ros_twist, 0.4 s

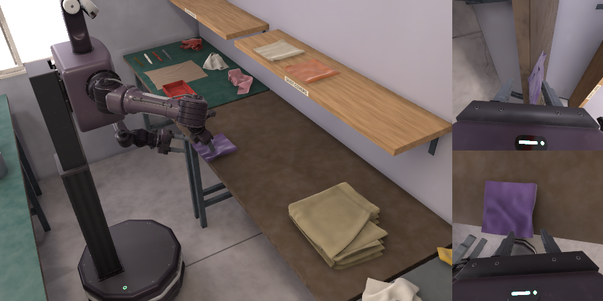R 439 -143 81, 34 13 -93, 21 -98 -6, 55. L 389 19 9, 89 -31 -34, 33 -11 94, 59. Base. Camera -120 -1565 1176, 33 73 -59, 89 -46 -7

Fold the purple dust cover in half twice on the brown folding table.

right_twist: {linear: {x: 0.000, y: 0.000, z: 0.000}, angular: {x: 0.00, y: 0.00, z: 0.00}}
right_gripper: {position: 0.055}
left_twist: {linear: {x: 0.053, y: -0.052, z: -0.010}, angular: {x: 0.00, y: 0.00, z: 0.02}}
left_gripper: {position: 0.059}
cmd_vel: {linear: {x: 0.000, y: 0.000}, angular: {z: 0.000}}
